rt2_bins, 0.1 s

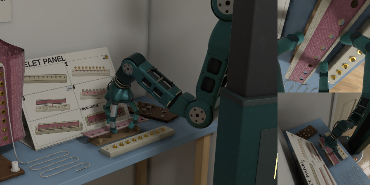R 378 227 797, 0 0 -100, -93 -36 0, 69, tips 0 -47 152, 36 21 152, -35 20 152. Base. Camera -1028 729 1391, 88 -36 -30, -37 -93 3

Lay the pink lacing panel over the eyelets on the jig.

0 119 120 129 128 128 129 161 128 127 128 128 128 128 128 128 128 128 128 128
